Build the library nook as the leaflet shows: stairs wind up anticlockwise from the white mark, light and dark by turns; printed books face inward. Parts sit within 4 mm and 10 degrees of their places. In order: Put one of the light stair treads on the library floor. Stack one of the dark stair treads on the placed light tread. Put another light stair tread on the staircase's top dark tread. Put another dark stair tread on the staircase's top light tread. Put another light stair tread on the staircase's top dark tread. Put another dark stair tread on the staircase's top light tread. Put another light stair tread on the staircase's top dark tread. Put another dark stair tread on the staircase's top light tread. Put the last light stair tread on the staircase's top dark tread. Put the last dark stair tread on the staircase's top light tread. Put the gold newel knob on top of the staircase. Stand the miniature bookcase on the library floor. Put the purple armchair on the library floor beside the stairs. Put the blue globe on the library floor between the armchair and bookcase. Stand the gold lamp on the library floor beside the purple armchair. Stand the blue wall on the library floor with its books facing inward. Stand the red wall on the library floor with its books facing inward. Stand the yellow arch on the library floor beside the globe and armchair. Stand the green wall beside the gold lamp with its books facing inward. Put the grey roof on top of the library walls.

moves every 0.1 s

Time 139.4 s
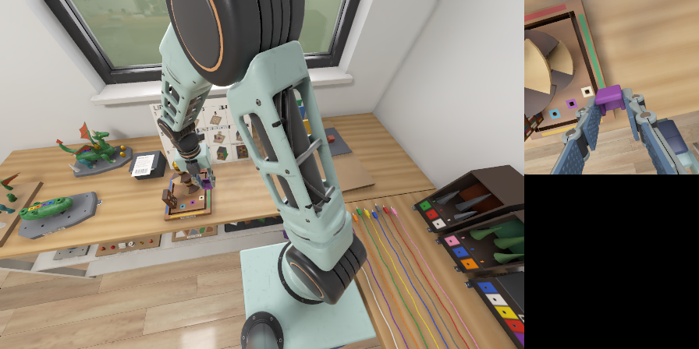C555 R443645339501600500598499517031e494512301 E490555

R448522477500501501500
R457525481
R471524488
R485520495
R495511498
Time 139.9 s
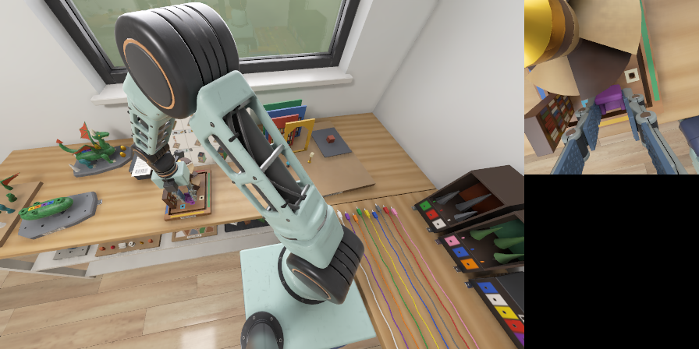C555 R426656331500600500599500517031e479522302 E490555

hold
R501500500500500500500
hold
hold
hold
R500501500
